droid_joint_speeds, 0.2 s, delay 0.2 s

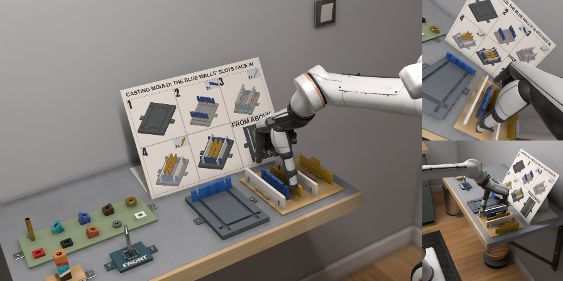R joints -11 -16 117 -23 50 3, 539 74 74, 0 1 -100, 100 0 0, 92, tips 21 -13 176, 21 140 179, 9 62 105, -14 57 93, -30 55 84. Torso joints 311. Camera -462 752 803, 79 -40 -47, -48 -87 -8

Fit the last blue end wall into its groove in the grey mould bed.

[0.00, 0.00, 0.00, 0.00, 0.00, 0.00, 0.32, 0.000, 0.000, 0.000, 0.000, 0.000, 0.000, 0.000, 0.000, 0.000, 0.000, 0.000, 0.000, 0.000, 0.000, 0.000, 0.000]
